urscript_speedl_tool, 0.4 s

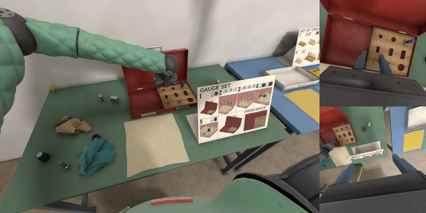R 471 15 621, 0 100 0, 97 0 25, 110. L 18 512 602, -10 91 41, 97 0 24, 36. Base. Head -14 49. Camera 664, 0 76 65, 100 0 0

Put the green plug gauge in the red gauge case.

speedl(in_tool([0.000, 0.000, 0.000, 0.00, 0.00, 0.00]), a=5) # right
rq_move(0) # right
speedl(in_tool([-0.092, -0.195, -0.035, 0.00, -0.15, -0.01]), a=5) # left
rq_move(171) # left
set_base([0.000, 0.000, 0.000])
set_head([0.00, 0.00])
